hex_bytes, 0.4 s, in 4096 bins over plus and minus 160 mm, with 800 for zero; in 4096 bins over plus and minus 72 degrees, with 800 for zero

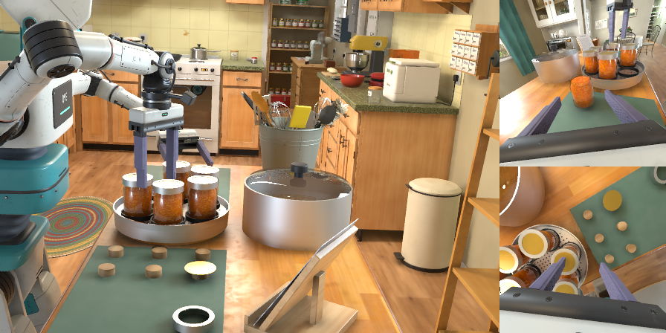R -196 394 1328, 0 100 1, -58 1 -81, 84. L -154 475 1759, 41 34 -85, -90 0 -44, 108. Camera 561, 1 26 97, 100 -5 0

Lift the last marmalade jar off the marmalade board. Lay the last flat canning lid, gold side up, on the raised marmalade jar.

C5E9B88887FE7FB63957B7BC7E87FF8057F97FF270
